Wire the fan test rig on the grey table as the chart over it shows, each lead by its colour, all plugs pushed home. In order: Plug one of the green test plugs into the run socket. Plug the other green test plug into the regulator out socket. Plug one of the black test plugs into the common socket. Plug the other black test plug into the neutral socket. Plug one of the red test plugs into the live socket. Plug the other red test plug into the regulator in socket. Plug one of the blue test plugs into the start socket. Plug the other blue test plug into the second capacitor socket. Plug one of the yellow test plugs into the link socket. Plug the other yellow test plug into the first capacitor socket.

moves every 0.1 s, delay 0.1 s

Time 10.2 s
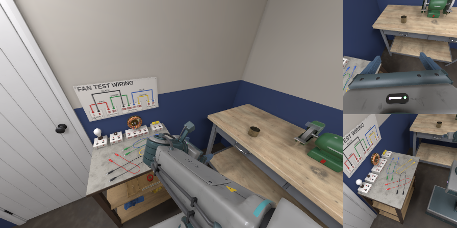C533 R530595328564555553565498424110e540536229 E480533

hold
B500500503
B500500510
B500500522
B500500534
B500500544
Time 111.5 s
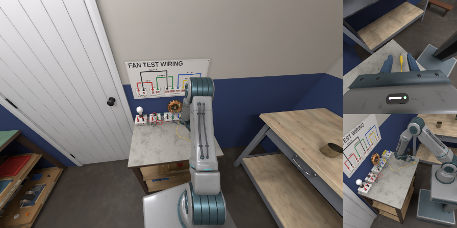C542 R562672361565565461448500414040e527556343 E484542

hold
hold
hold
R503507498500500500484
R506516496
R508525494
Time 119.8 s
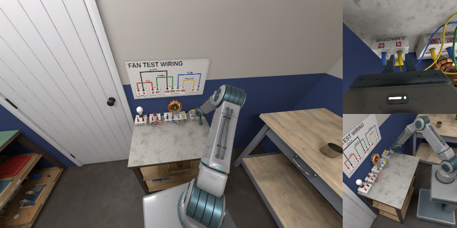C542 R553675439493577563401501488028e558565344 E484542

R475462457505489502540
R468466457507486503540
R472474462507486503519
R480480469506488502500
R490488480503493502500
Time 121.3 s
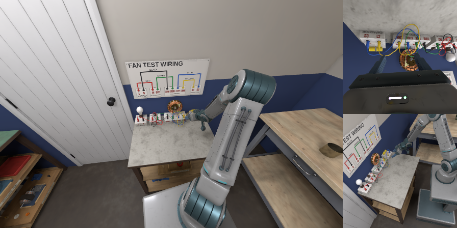C542 R538654412473568568407500463080e557543322 E484542

hold
hold
hold
hold
hold
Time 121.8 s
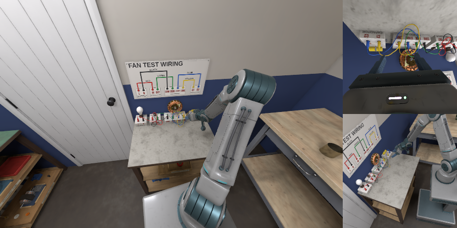C542 R538654412473568568407500463080e557543322 E484542

done
